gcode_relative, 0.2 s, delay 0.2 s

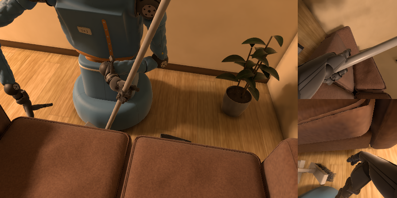R 426 -250 293, -40 73 -55, 75 -9 -66, 96, tips 17 -13 122, 29 106 123, 6 107 125, -18 107 121. L 510 189 607, 98 5 18, -2 -93 36, 0, tips 67 -95 79, 24 -40 78, 6 -37 67, -13 -37 59. Camera 1129 352 1296, -68 -5 -73, -14 99 6

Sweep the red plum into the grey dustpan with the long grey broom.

T2 G91 G1 X4.6 Y9.6 Z1.1 A0.4 B-0.1 C-1.0 S0.0
